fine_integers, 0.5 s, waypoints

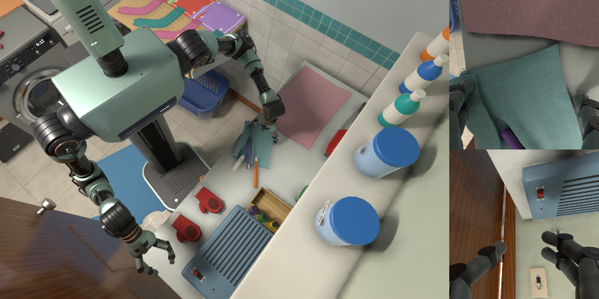R 510 -259 1094, 77 0 -64, 0 100 0, 45, tips 0 -32 145, 12 31 146, -12 30 146. L 319 421 886, -5 -1 -100, 98 19 -5, 126, tips 0 74 145, 12 -73 146, -12 -73 147. Base. Camera 611 -73 2033, -28 24 -93, 64 77 0
51038,-25934,109360,-7,22703,-1,4527,0,-3200,14524,1151,3064,14647,-1151,3010,14638,31879,42084,88584,-19802,-23966,685,12610,0,7423,14530,1152,-7326,14632,-1151,-7316,14651,0,0,0

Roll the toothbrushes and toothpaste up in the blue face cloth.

51044,-25929,109368,1,22696,13,4537,0,-3209,14520,1151,3097,14679,-1152,3105,14609,32239,41151,92762,-19405,-24473,298,11653,0,6760,14546,1151,-6491,14672,-1152,-6514,14693,14,-4,0
